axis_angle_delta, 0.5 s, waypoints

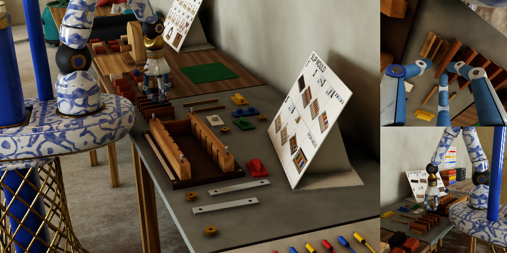R 324 125 949, 0 -1 -100, -12 99 -1, 25, tips 0 -32 147, 13 8 147, -13 7 147. Base. Camera 174 -1884 1638, 11 92 -37, 99 -15 -7

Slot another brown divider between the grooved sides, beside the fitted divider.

position: -0.2 1.0 -0.4; rotation: 0.94 0.04 0.35 0.5; gripper: 2.5; thumb: 0.0 0.0 0.1; index: 0.0 0.0 0.0; middle: 0.0 0.0 0.0
base: 0.0 0.0 0.0
